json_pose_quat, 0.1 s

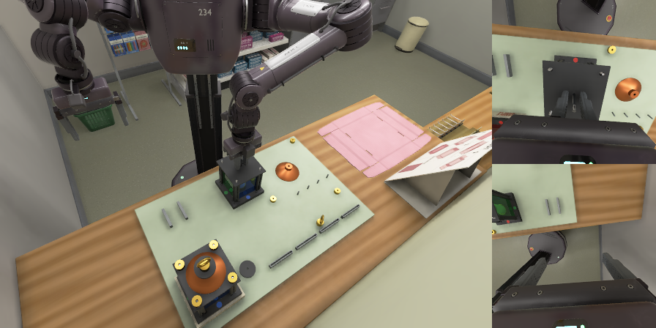R 403 -250 342, 0 0 -100, 41 -91 0, 110. L 402 124 161, 0 0 -100, -45 89 0, 22. Base. Camera 923 44 818, -61 11 -78, 11 99 6
{"right": {"position": [0.403, -0.250, 0.342], "rotation": [0.000, 0.978, 0.208, 0.002], "gripper": 0.110}, "left": {"position": [0.402, 0.124, 0.161], "rotation": [0.002, 0.231, -0.973, 0.000], "gripper": 0.022}, "base": [0.000, 0.000, 0.000]}

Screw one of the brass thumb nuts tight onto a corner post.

{"left": {"position": [0.402, 0.124, 0.167], "rotation": [0.002, 0.231, -0.973, 0.001]}}
